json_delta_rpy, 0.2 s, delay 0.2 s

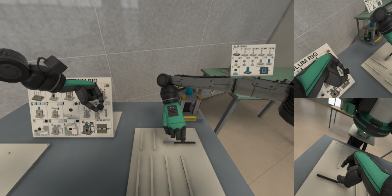R 454 -88 862, 0 -28 -96, -100 0 0, 16, tips 15 25 124, 15 68 126, 6 44 74, -10 41 66, -21 39 60. L 472 237 972, -4 -26 -96, -99 17 -1, 5, tips 15 -33 124, 16 -62 125, 7 -44 65, -10 -41 58, -22 -41 53. Base. Head 6 21. Camera 204 16 1209, 81 10 -57, 10 -99 -2

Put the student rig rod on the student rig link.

{"right": {"grip": 0.16}, "left": {"grip": 0.00}, "base": {"forward": 5.2, "left": 10.9, "turn_left": 2.8}}
